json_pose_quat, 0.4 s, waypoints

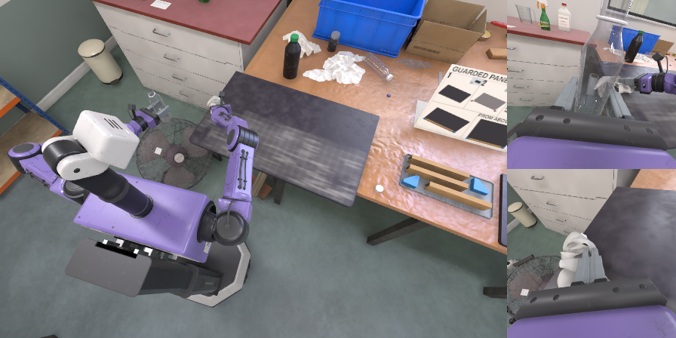R 731 57 856, 78 35 -52, 41 -91 0, 3. L 568 283 963, 94 -31 -14, -31 -95 0, 50. Base. Camera -50 -372 1823, 42 15 -90, 26 -96 -4
{"right": {"position": [0.731, 0.057, 0.856], "rotation": [0.104, -0.851, -0.182, -0.481], "gripper": 0.003}, "left": {"position": [0.568, 0.283, 0.963], "rotation": [0.103, 0.744, -0.121, 0.649], "gripper": 0.050}, "base": [0.000, 0.000, 0.000]}

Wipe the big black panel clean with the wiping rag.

{"right": {"position": [0.707, -0.059, 0.850], "rotation": [0.064, -0.883, -0.127, -0.447], "gripper": 0.000}, "left": {"rotation": [0.103, 0.745, -0.121, 0.648], "gripper": 0.044}}
